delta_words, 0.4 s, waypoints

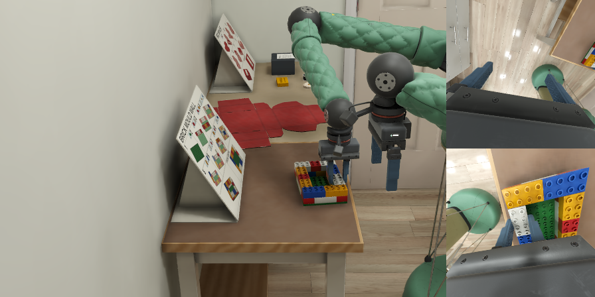R 290 845 1511, 0 100 0, -100 0 -3, 30. L 299 582 1064, 0 100 0, -1 0 100, 110. Camera 894, -3 43 90, 100 6 0

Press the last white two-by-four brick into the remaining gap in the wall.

R right 1 down 10 tipaway 0 close 30 L right 0
